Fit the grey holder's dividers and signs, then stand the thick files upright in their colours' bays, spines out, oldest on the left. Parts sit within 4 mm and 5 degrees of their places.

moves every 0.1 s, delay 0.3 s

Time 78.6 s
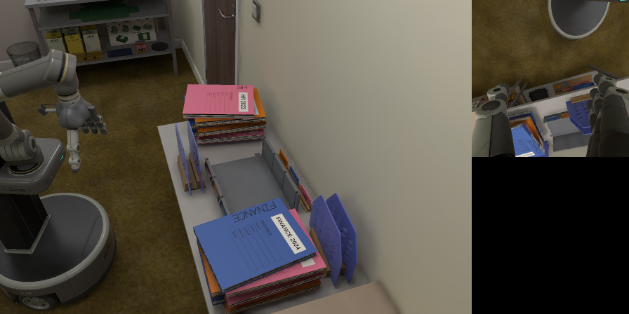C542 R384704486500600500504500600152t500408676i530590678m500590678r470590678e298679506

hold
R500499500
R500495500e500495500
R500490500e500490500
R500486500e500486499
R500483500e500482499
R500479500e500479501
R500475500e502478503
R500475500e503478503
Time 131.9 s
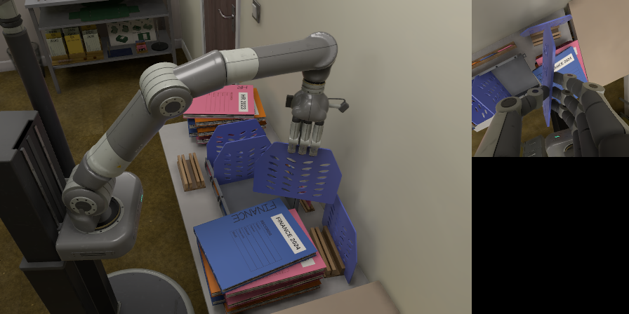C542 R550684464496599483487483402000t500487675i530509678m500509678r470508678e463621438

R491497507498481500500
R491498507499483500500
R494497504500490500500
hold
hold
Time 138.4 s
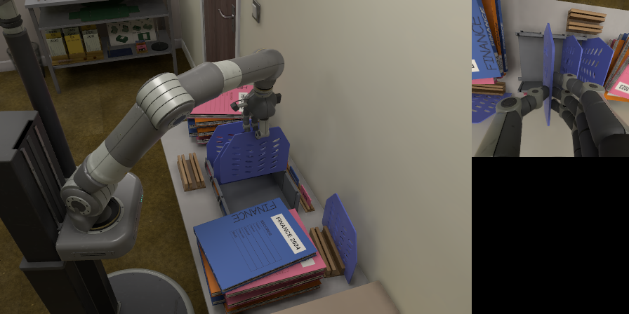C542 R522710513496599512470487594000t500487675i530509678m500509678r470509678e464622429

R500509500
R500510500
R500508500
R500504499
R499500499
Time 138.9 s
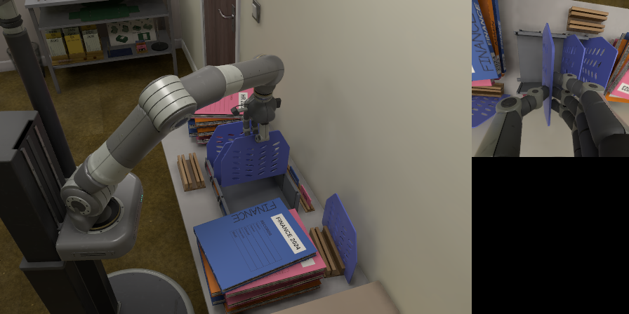C542 R522714513496599513470486594000t500487675i530509678m500509678r470509678e465623428

hold
hold
R499511500
R499523500500500499500
R500527500
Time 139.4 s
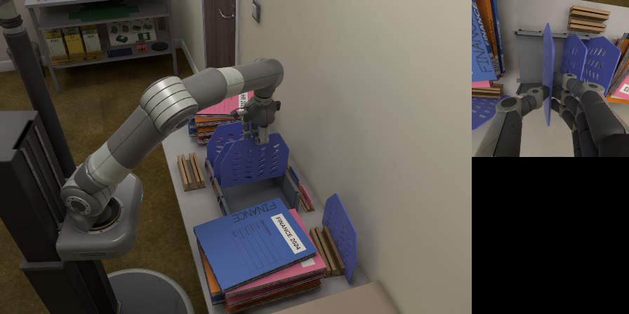C542 R522716513496599513470486594000t500487675i530509678m500509678r470509678e466624428

R499525500
R499524500
R499524500
R500523499e510510498
R500520499
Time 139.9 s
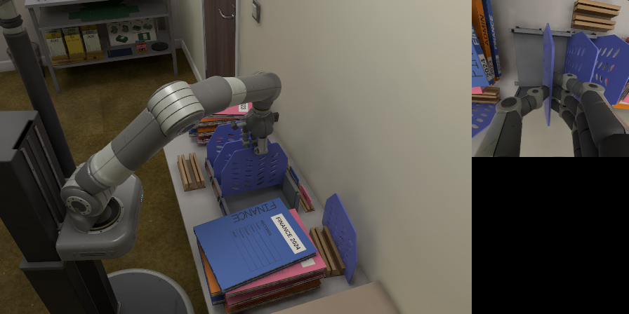C542 R522729513497599513470486594000t500487675i530509678m500509678r470509678e469627428

R500515499
R500509500
hold
R500500499
hold
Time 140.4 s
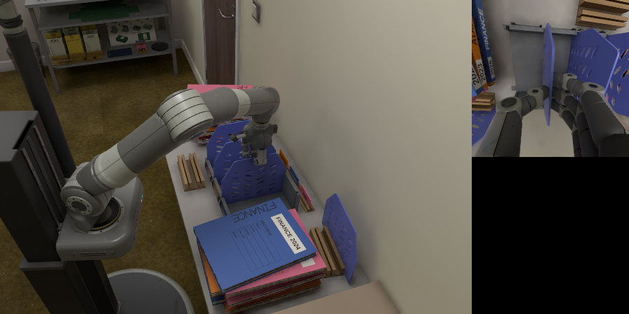C542 R522741513497599513470486594000t500487675i530509678m500509678r470509678e474632428

hold
R500501500t500514494i500493497m500493497r500492497
R500500500t500505498i500497499m500497499r500497499
Rt500499500i500501500m500501500r500501500
Rt500498500i500502500m500502500r500502500
Rt500497500i500503500m500503500r500503500
Rt500496500i500504500m500504500r500504500
Rt500494500i500506500m500506500r500507500
Rt500497500
hold
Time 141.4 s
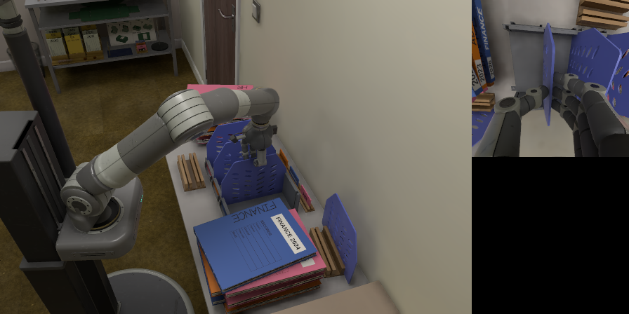C542 R521741513497599513470486594004t500484675i530512678m500512678r470512678e474632429

hold
hold
hold
R500499500
hold
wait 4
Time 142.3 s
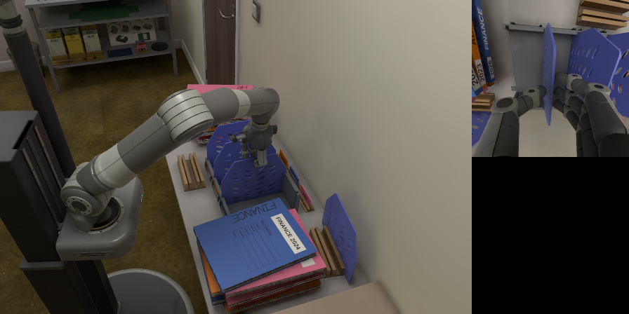C542 R522741513497599513470486594013t500480675i530517678m500517678r470518679e474632429

R500501500
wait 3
R500486500
R501473499500501500500
R505468494500506500500
R511471490500512501500
R519480484500516502500
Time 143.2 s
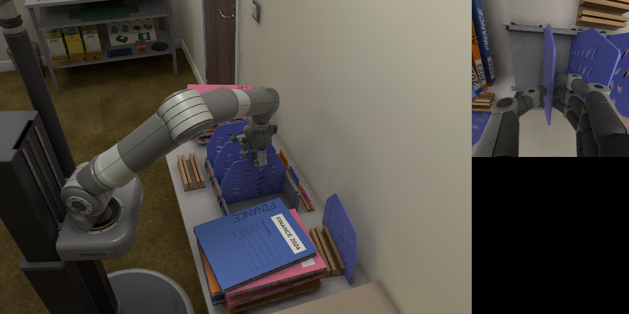C542 R522739513497599513470486594013t500480675i530517678m500517678r470518679e473631429

R524489479500517502500
R526495476500518501500
R527498475500518501500
R527498475500518500500
R528499474500518500500e504505493
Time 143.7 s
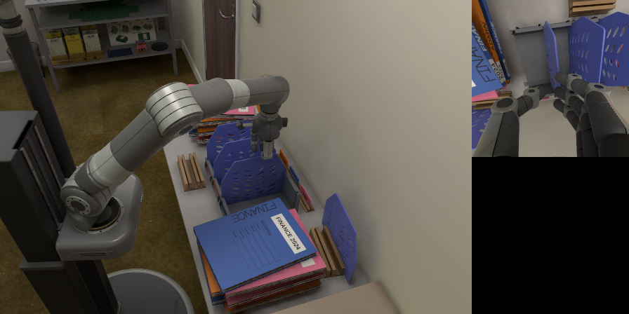C542 R530726506498599514492486599013t500480675i530517678m500517678r470518679e469627426

R528499474500518500500e506506493
R528500474500518500500
R527500474500517500500
R527499473500517500500
R528499472500518500500
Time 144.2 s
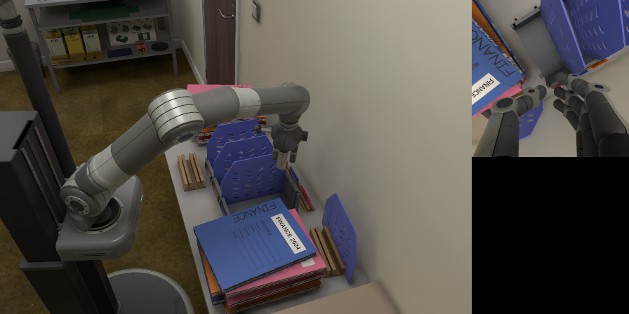C542 R545725492502599514527486595013t500480675i530517678m500517678r470518679e470628423

R528499473500518500500
R527499473500518500500
R527499473499518500500
R527499473499518499500
R526500474499517499500
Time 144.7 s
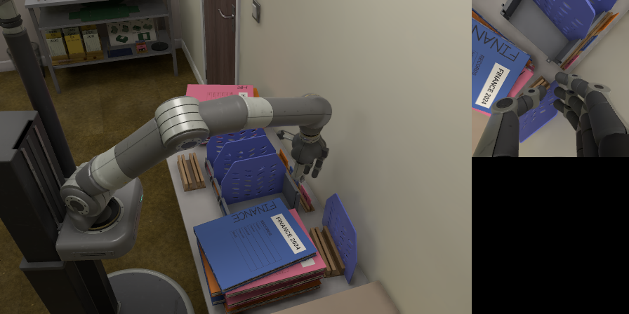C542 R561725477506599513558486580013t500480675i530517678m500517678r470518679e473632421

R526499473499517500500
R527499473499518500500
R527500475499518499500
R525502476499518499500
R523505477499518500500
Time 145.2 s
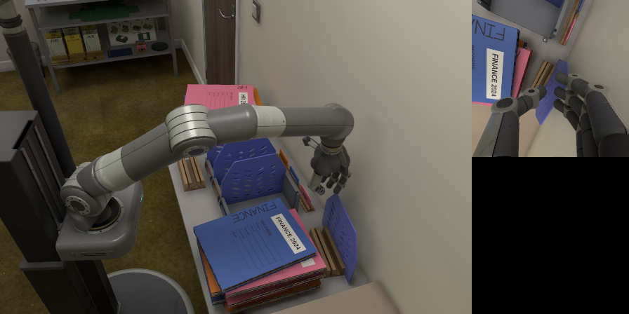C542 R576724462509599509582487556013t500480675i530517678m500517678r470518679e478638422

R521510480499516500500
R514515486499512500500
R507517494499507500500
R502511498499503499500
R501504499499501499500e500501496
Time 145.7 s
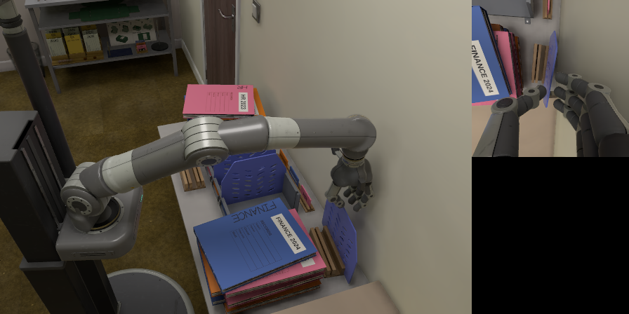C542 R590727449511599504596488525013t500480675i530517678m500517678r470518679e486648424

hold
R500500500
hold
hold
R498506499
